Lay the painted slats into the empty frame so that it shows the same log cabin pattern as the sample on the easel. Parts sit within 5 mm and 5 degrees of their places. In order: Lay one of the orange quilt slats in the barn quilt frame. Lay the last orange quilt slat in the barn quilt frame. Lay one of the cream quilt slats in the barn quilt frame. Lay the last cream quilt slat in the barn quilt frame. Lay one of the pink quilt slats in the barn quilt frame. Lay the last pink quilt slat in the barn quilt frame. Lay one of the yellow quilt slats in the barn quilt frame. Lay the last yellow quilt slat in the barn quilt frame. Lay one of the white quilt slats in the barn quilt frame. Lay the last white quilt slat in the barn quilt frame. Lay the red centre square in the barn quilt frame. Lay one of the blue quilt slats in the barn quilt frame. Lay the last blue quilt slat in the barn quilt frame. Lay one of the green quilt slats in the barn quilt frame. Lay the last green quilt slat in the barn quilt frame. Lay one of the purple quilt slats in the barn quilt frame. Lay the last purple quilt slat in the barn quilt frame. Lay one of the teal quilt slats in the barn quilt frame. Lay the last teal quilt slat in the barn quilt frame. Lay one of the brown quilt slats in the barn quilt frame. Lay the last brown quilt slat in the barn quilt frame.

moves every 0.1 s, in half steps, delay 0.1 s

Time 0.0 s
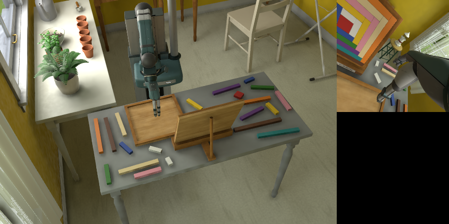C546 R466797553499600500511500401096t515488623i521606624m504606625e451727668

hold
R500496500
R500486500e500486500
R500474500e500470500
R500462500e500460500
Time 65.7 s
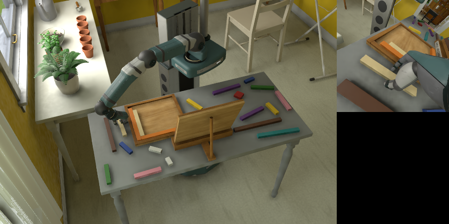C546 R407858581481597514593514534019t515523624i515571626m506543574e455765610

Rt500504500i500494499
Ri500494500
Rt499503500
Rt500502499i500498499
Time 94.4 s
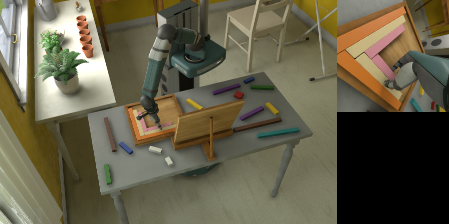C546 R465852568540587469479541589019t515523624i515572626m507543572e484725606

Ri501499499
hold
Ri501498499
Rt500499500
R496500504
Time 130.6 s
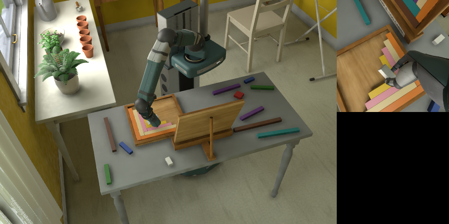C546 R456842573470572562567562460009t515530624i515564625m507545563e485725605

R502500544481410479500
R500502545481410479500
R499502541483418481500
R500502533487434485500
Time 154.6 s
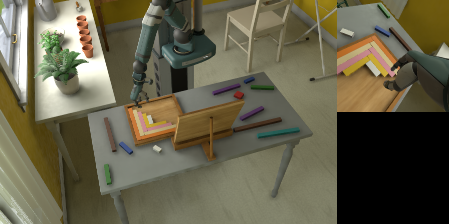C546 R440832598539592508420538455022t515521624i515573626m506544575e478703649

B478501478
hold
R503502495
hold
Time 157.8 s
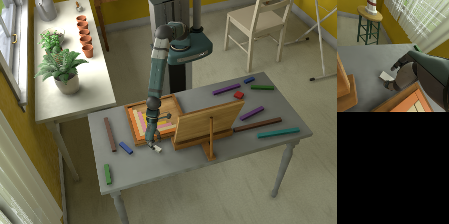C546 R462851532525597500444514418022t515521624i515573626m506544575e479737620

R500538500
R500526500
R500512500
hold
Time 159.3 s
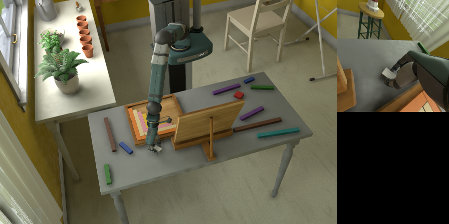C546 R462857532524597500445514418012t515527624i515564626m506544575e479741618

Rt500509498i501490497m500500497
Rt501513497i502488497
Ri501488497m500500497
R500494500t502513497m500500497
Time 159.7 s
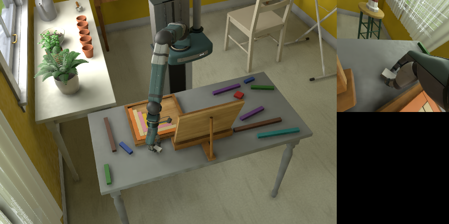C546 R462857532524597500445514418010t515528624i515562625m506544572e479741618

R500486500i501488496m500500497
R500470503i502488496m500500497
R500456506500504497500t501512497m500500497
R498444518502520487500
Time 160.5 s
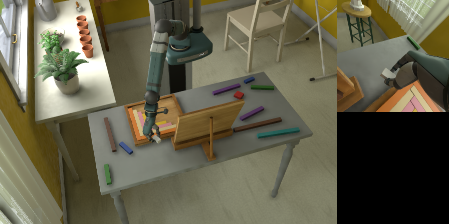C546 R461843540539592495427527437010t516528624i515562625m506544566e479728626

R494502580516588464500
R497504583518588466500m500501498
R497504583519590470500
R498504582520592474500
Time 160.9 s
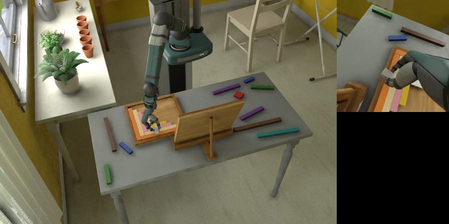C546 R461842559552579469417556505010t516528624i515562625m506545563e478719634

R501506582523592477500
R504508582524592482500
R505508578525588486500
R505508565523574490500
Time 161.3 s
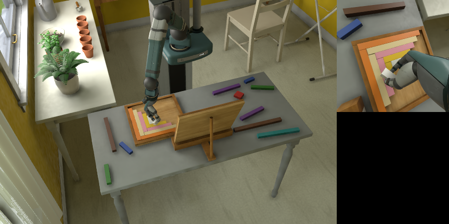C546 R460843574538578451446562557010t516528624i515562625m507545562e479715637

R503508548519556494500
R501504526511530498500
R501502507504510499500
hold
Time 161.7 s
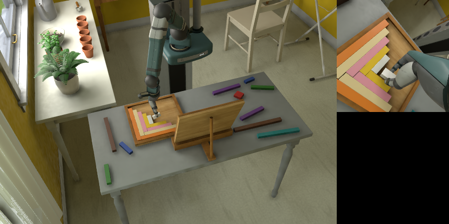C546 R460844584520583449478555581010t516528624i515562625m507545562e479714639

hold
hold
hold
R501510499t501510497i502490497
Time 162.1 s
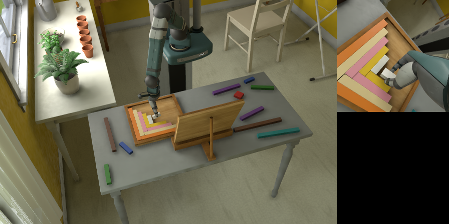C546 R460844584520584449479554581010t516528624i515562625m507545562e479714639

R503524500500502500500t500509498i501492498
R500534500500504500500t500508498i501493498
R499536499t500507498
R499526499i501493498
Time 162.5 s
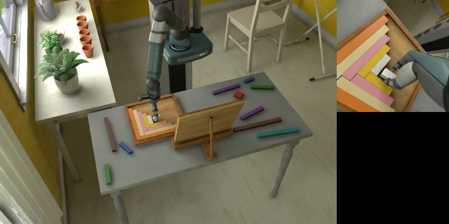C546 R461850584519584449480554582011t515528624i515563625m507545562e478717636

R499512499t501506499i501494499m500500501
R499504501500502500500
hold
R500500500m500500501
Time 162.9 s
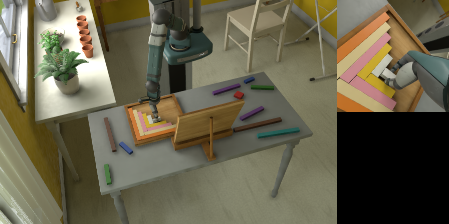C546 R460853584518584449481554582011t515528624i516563626m507545563e477719634

hold
hold
Rm500500501
R500498500500498500500t500503499i500497499
R500498500500494500500t499500500i500499500m500500499
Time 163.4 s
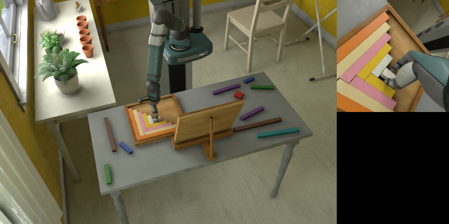C546 R460853584519584449481554582011t515528624i516563626m507545564e477719634

R500498500500492500500t500498500i500502500m500500499
R500498500500492500500t500496500i500504500
R500498497500494500500t500493500i500509499m500500502
R503498492m500500504
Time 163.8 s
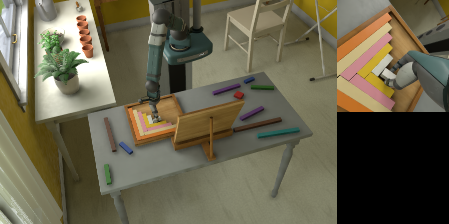C546 R460852584521584450477554581014t515526624i516565626m507545563e477719634

R504500486t500499500i499504500m500500506
R502500485m500500506
R504500486m500500506
R503500489m500499504
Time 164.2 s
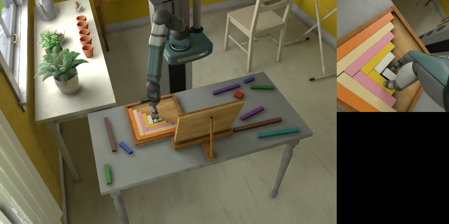C546 R461852581522584450476554580020t515522624i515571626m507545570e478720633

R503500492m500499504
Ri500499499m500500502
Ri501499499m500500501
R499502499
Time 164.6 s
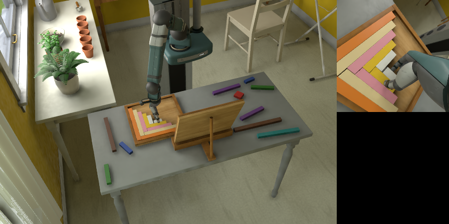C546 R462852580522584450476554580020t515523624i515572625m507544574e478720633

Ri501498500
R499500501t500487500i500512500
R500498506500502500500i500514500
R498494507i500516500
R498492504i500515500
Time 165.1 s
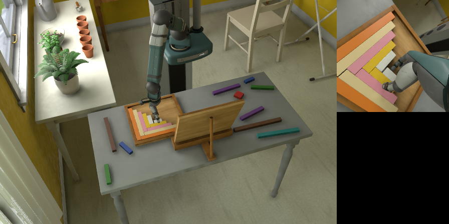C546 R461851581521584450477554581034t515512624i516579625m507544574e478719633

R503484503500496500500i500513500
R507472505497492500500
R519468510494474500500i500500499
R537474515492448500500i499494500
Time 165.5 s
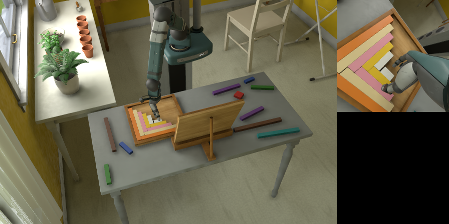C546 R463846582526583450469556577042t515510624i516591625m507544574e480715637

R558480520489426502500i499493500
R572484524486414502500i500495501
R583486527486410505500
R592486528485410508500
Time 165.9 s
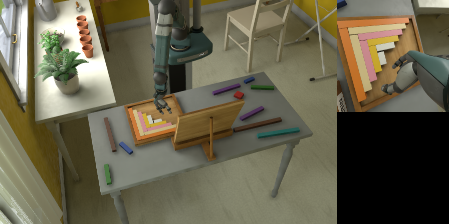C546 R480842588551579467431561538039t515510624i515584625m507544574e487708643

R602486530485410508500
R610486530487408509500
R617488532485408510500
R624488534482410510500
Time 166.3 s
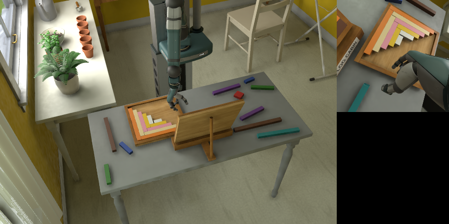C546 R503839596559581498421556477039t515510624i515583626m507544574e497703649

R631490536482410510500
R635492537482412510500
R638496540481412509500
R639500545481410509500
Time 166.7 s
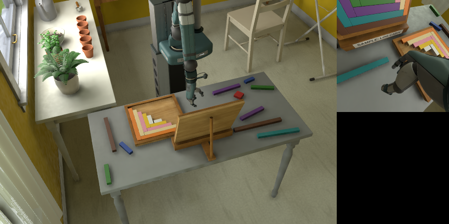C546 R530838605544587522452544424039t515510624i515583626m507544574e509701655

R640504549481410509500
R640508552478412509500
R640512558477412507500
R637514563474412507500
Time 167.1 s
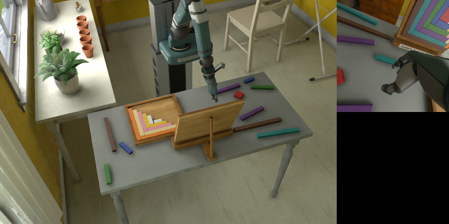C546 R553839614521593530503530405039t515510624i515583626m507544574e518702657

R632518567474412507500
R629524570471412507500
R615526566473422506500
R590522556479440503500
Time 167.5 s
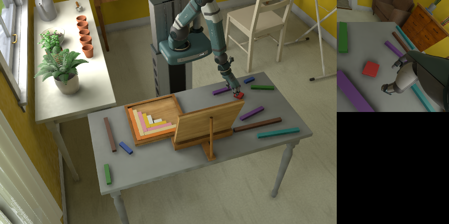C546 R581845628497599514567512427039t515510624i515583626m507544574e537707660

R559520539487462501500
R529526520494484500500
R512532508
R504540504
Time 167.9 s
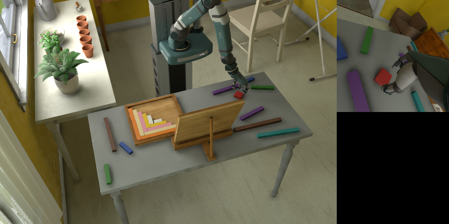C546 R589850633494600507579509439039t515510624i515583626m507544574e544712660

R501540504
R501532501500500500500
R500520500
R500510500
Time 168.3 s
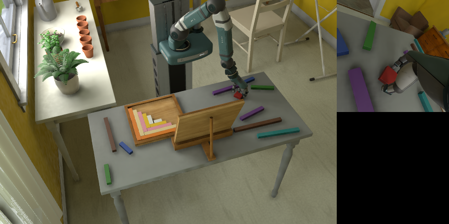C546 R589857633494600507579509439039t515510624i515583626m507544574e548716657

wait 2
Rt500504500i500495500
hold
Rt500504500
Rt500504500i500495500
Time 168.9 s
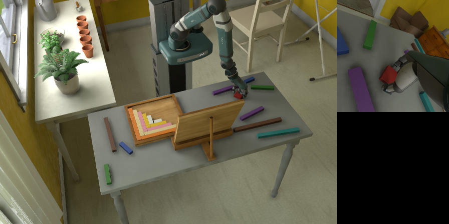C546 R589858633494600507579509439034t515512624i515580626m507544574e549717657

Rt500504500i500495500
Ri500495500
Rt501500500i500499500
Rt501505500i501494499
Rt501510499i501490498m500500497
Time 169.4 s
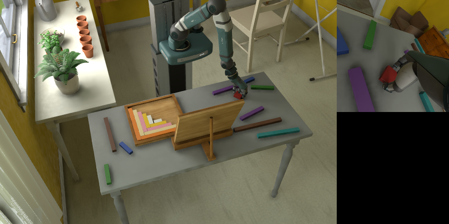C546 R589858633494600507579509439030t515515624i515576626m507544574e549717657

Rt501514498i501487497
R500498500i501488498m500500497
R500492500t500514498i501487498m500500497
R499486499m500500497
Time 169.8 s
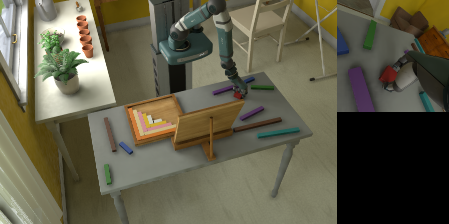C546 R589857633494600507579509439028t515516624i515574625m507544571e549717657

R496476498503506500500m500500497
R489468494507514499500m500500497
R468464483517536498500
R446468473529560496500m500500497
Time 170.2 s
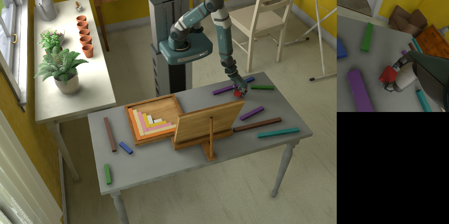C546 R588853632495599510576510435027t515517624i515574625m507544568e545713658

R427472463533574495500
R413474460534582496500m500500497
R398478457533586498500
R388480455531588499500
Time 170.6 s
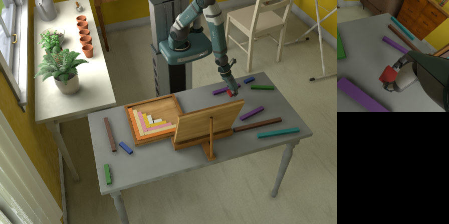C546 R572845626513593533526529408027t515517624i515574625m507544564e530706657

R379482458530588500500m500501499
R372484459528588502500
R365488460527588503500
R361490461525590501500
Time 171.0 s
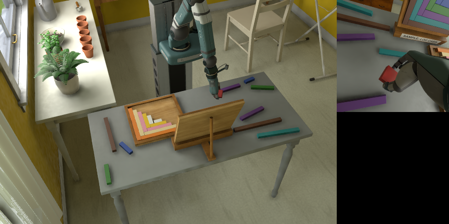C546 R547841617538585536466549420028t515517624i515574625m507545563e516702655

R358492464525590501500
R360494467525590501500
R362498468523590501500
R364500468523590501500
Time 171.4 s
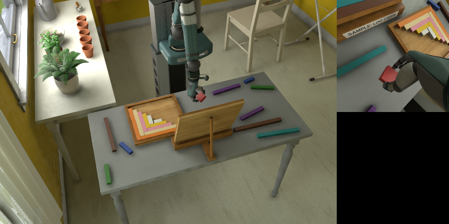C546 R519839609557580518425559470028t515517624i515574625m507545563e503702652

R369502470523590501500
R374504470524590503500
R380508470524590503500
R383510468525590504500
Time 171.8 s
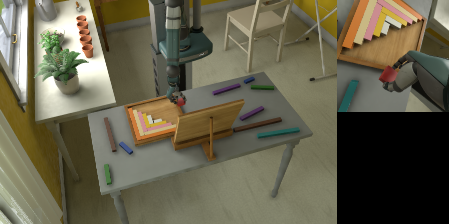C546 R489839602559580492426558534028t515517624i515574625m507545563e489706646

R387512467525590507500
R393514464525586510500
R414514470522570510500
R438512478517552507500
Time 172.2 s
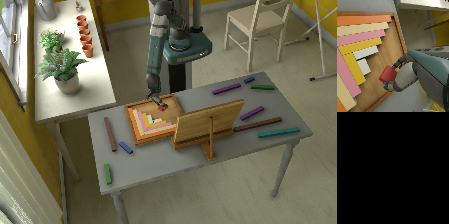C546 R463842594543586473463544582028t515517624i515574625m507545563e476716638

R470508487510528505500
hold
R503500497
hold
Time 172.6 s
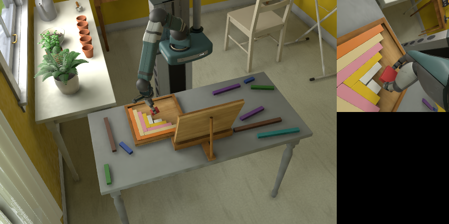C546 R457843592536589472477538590028t515517624i515574625m507545563e473719636

hold
hold
hold
R501500499
hold
